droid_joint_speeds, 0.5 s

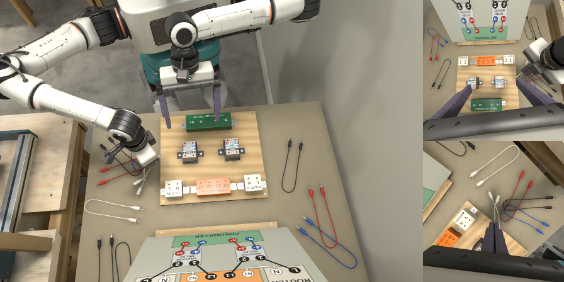R joints 120 50 -122 110 -74 76 127, 430 -242 106, 0 0 -100, -96 -27 0, 2. L joints 118 5 -87 97 -82 87 -97, 412 -77 250, 34 -10 -94, -19 -98 3, 128. Torso joints 306. Base. Camera 780 -145 930, -38 13 -91, 36 93 -2

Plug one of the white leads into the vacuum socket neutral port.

[0.42, 0.11, 0.25, -0.29, 0.28, 0.60, -1.30, 1.00, 0.11, -0.39, -0.12, 0.03, -0.35, -0.19, 0.26, 0.47, -0.002, 0.000, 0.000, 0.000]
